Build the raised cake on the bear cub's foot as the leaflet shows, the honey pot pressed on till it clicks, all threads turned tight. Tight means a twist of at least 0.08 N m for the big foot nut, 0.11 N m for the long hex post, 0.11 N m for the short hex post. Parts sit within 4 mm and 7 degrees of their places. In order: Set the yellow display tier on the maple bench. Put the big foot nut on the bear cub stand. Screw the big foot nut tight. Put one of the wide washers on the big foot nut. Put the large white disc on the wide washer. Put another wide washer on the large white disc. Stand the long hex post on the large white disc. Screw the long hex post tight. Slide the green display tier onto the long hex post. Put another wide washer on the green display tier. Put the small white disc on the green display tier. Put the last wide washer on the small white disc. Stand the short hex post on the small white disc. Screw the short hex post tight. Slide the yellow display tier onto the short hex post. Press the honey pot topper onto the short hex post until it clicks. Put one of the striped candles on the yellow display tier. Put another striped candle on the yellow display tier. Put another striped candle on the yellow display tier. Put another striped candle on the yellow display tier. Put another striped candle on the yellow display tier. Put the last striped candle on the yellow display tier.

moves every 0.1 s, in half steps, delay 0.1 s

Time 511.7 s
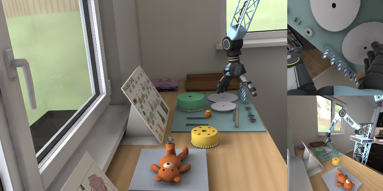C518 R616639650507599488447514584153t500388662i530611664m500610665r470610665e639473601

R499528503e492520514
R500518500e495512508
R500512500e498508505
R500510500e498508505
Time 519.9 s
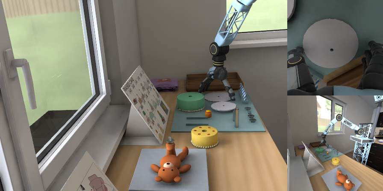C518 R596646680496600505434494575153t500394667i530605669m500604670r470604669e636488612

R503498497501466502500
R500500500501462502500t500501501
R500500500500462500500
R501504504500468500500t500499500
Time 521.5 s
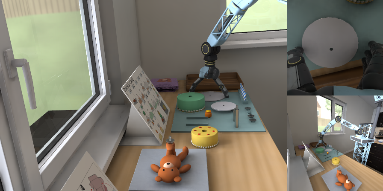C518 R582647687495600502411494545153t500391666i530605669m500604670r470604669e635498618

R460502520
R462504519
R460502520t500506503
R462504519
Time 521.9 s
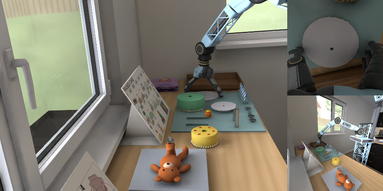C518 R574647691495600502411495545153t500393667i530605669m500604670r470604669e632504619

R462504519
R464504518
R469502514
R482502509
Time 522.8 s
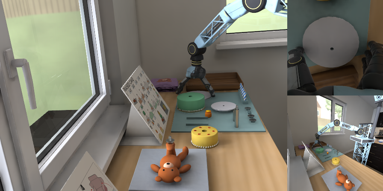C518 R566647695495600502411494545153t500393667i530605669m500604670r470604669e630511620

R500502506501492504500
R495502508
R489502511
R478504511503498501500
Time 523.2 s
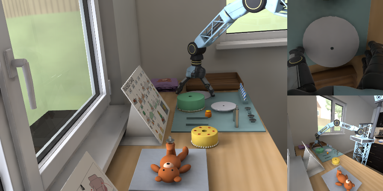C518 R565646696495600502409494542153t500394667i530605669m500604670r470604669e630513621

R471504513
R466504513
R467504515501500504500t500505502
R467504515
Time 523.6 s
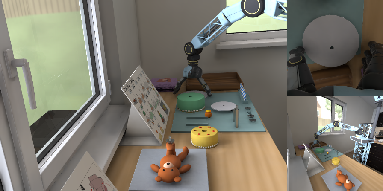C518 R560647698495600502409495541153t500394668i530605669m500604670r470604669e628519621

R468502517
R468504517
R470504516t500504503
R469504514
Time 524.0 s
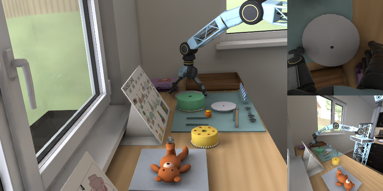C518 R554647701495600502409495541153t500394667i530605669m500604670r470604669e627528622

R467502515t500504503
R469504514
R473504513
R484504508
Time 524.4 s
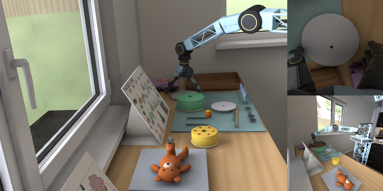C518 R547647704495600502409495541153t500393667i530605669m500604670r470604669e626540624

hold
hold
R499492503
R500482500501496502500
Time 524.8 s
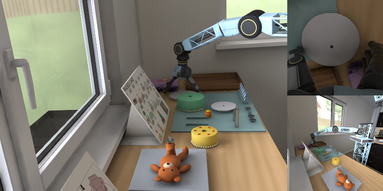C518 R546647704495600502409494541153t500393667i530605669m500604670r470604669e626540624

R501480497501484502500
R503486497501474502500t500501500
R503492497500466500500t500498498
R502496495499464498500t500497498
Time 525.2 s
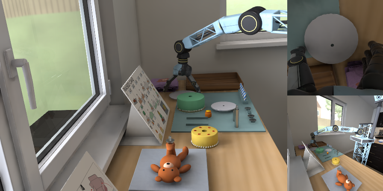C518 R547643704494600502405493529153t500397669i530605669m500604670r470604669e627536624

R500496496499464498500t500497498
R502498495500464500500t500498499
R502498495500464500500
R502498495499466498500
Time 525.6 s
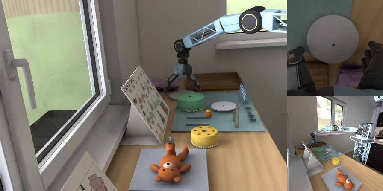C518 R547643703494600500400494503153t500394667i530605669m500604670r470604669e628535625

R500496496501466497500
R502498495502464499500
R502496495500464500500
R503498497499464498500
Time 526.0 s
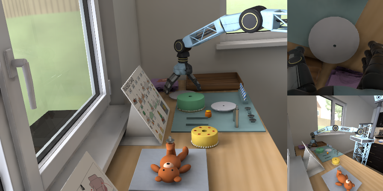C518 R547642702495600499403495477153t500394667i530605669m500604670r470604669e629535625

R500498496499466498500
R502498493501468497500
R501498497502480499500
R499500498500492500500
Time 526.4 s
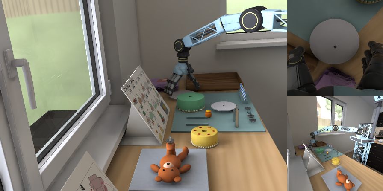C518 R548642701497600498411496454153t500394667i530605669m500604670r470604669e629535626

hold
hold
hold
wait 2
R500512500
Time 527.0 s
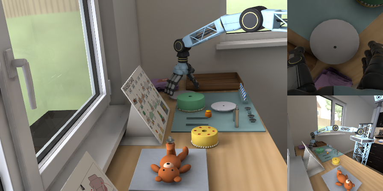C518 R548642701497600498412496453153t500394667i530605669m500604670r470604669e629535626

R498522501
R497528499
R497524499500498500500
R500518500
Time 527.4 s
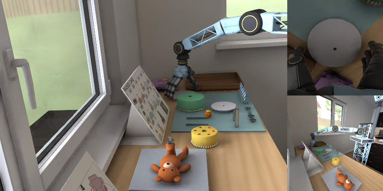C518 R547647701497600498412496453153t500394667i530605669m500604670r470604669e628540626

R501512502
R500506500
hold
hold
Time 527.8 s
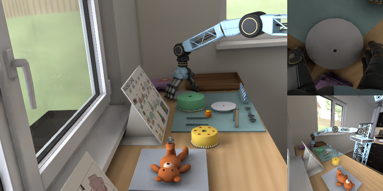C518 R547649701497600498412496452153t500394667i530605669m500604670r470604669e628542626

hold
Rt500501501i500497502m500499501r500499501
Rt500504503i500494504m500495503r500496503
Rt500508505i500490506m500492505r500492505
Rt500510507i500489507m500489507r500490507
Rt500512506i500488505m500489506r500489506
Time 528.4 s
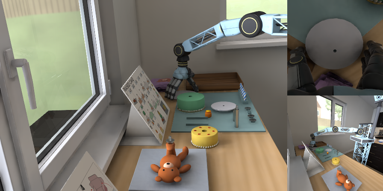C518 R547648701497600498412496452153t500397670i530598674m500599673r470600672e628542626

Rt500512505i500489503m500490504r500489504
Rt500504502i500496501m500501499r500495502
Rt500498499r500497501
Rt500500501i500496502m500500501r500497502
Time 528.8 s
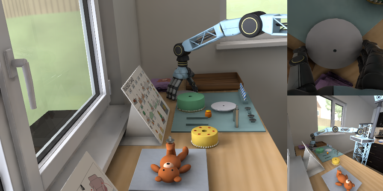C518 R547648701497600498412497452153t500400672i530591677m500596675r470590677e628542626

Rt500505503i500493503m500497502r500495502
Rt500511505i500492503m500494503r500494502
Rt500512505
Rt500515506i500490502m500492503r500492501
Rt500514506r500491502
Rt500513506
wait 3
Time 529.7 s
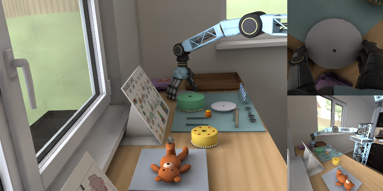C518 R547648700497600498412497452153t500400672i530588677m500593676r470588678e628542626

R503500501
R503498501
R501496502
R500492500
R500490500
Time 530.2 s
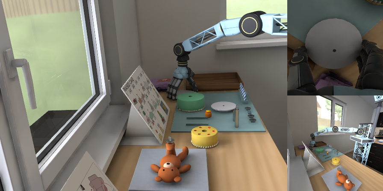C518 R547648701497600498412497452153t500400672i530588677m500593677r470587678e628541626

hold
R500496500
hold
hold
hold
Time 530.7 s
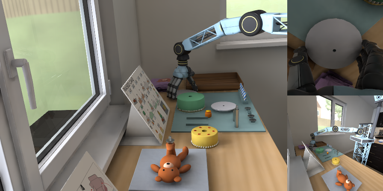C518 R547647701497600498412496452153t500400672i530588677m500593677r470587678e629540626

hold
R500504500
R500510500
Rt500515507m500495503r500493502
R500504500
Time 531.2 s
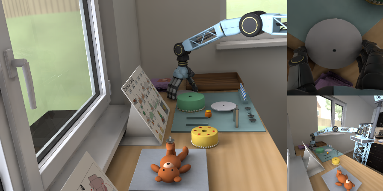C518 R547648701497600498412496452153t500400672i530588677m500593677r470587678e628541626

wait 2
Rt500511505i500493502m500495502r500495502
Rt500504502i500498501m500498501r500498501
Rt500499500i500501500m500501500r500501500
Rt500499499m500501499
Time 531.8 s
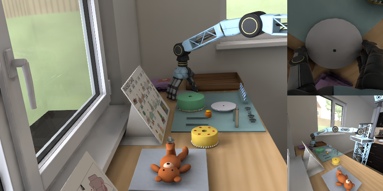C518 R547648701497600498412497452153t500399672i530589677m500594677r470589677e628542626

Ri500501500m500501499r500501500
Rt500500499m500501499r500501500
Rt500497498i500503500m500503498r500503500
Rt500495497i500507498m500505497r500507498
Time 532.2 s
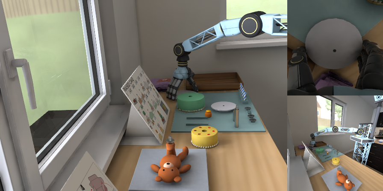C518 R547648701497600498412496452153t500398671i530591677m500596676r470591677e628542626

Rt500493495i500511495m500507495r500511495
Rt500493495i500511493m500509494r500512493
Rt500496497m500506496
Rt500499499
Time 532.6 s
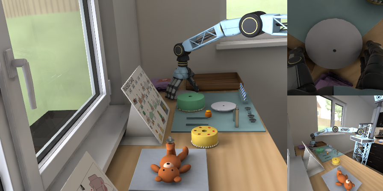C518 R547648701497600498412496452153t500392666i530603671m500604670r470603671e628541626

Rt500502501
Rt500502501r500500499
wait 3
R502502499
R502506499501500497500
hold
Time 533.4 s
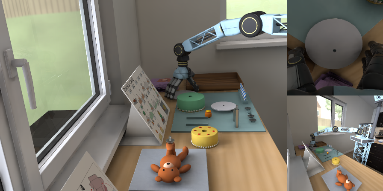C518 R547649701497600498412496452153t500393667i530604669m500605670r470604669e628542626

hold
hold
hold
Ri500498501m500496502r500499501
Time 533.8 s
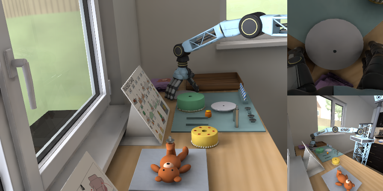C518 R547649701498600499412497452153t500393667i530604669m500605670r470604669e628542626

R500500500t500504503i500495503m500492504r500495503
Rt500508506i500492506m500489507r500492506
Rt500511507i500489507m500488507r500489507
Rt500512507i500489506m500490505r500489506
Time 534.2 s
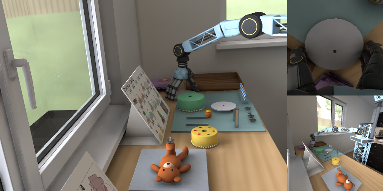C518 R548649701498600499412498452153t500397670i530598674m500596675r470598674e628543626

Rt500514506i500489504m500501500r500488504
Rt500503502i500496502m500502499r500495502
Rt500499500i500498501r500498501
Rt500503502i500496502m500495502r500497502
Rt500509504i500493502m500494502r500494502
Rt500513506i500493502m500493503r500493502
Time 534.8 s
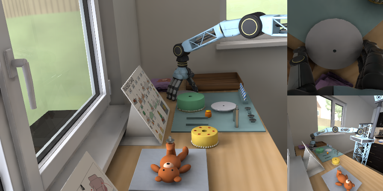C518 R547648701498600499412498452153t500400672i530589678m500594676r470588678e628543626

hold
Rt500514506i500492502m500493503r500493502
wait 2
R500502500
R500500500
R500498500
R502494499
R500492500
R500490500
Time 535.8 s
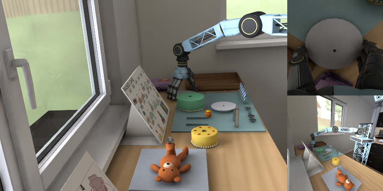C518 R548648701498600499412498452153t500401672i530589677m500594676r470588678e628541626

R500492500
hold
hold
R500498500
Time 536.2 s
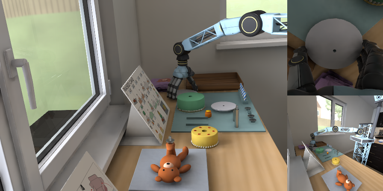C518 R547647701498600498412497452153t500401672i530589677m500594676r470588678e628540626

hold
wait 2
R500484500
R500464496
R496438484
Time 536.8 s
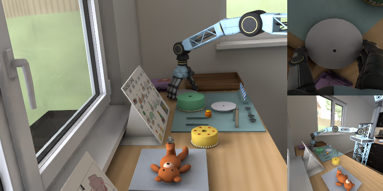C518 R547645701498600498412497452153t500401672i530589677m500594676r470588678e628537626

R494424468
R489420449500502500500
R489426432
R485434416500502500500e488396447
